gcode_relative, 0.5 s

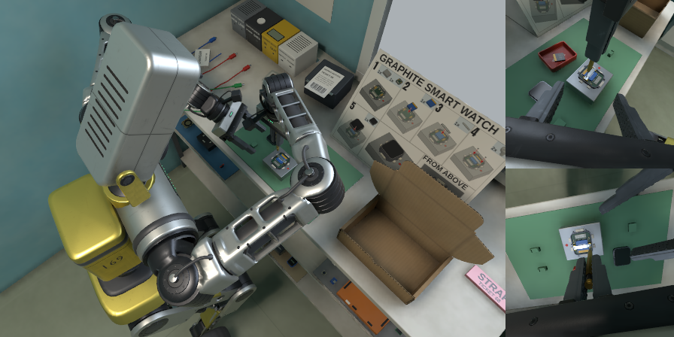R 426 47 129, 0 0 -100, -23 97 0, 8. L 386 97 104, 47 -63 -61, -80 -60 0, 70. Base. Camera 90 -458 1017, 22 45 -86, 85 -52 -5

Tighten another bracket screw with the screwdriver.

T1 G91 G1 X2.8 Y-1.9 Z0.6 A-0.1 B0.1 C57.7 S0.0
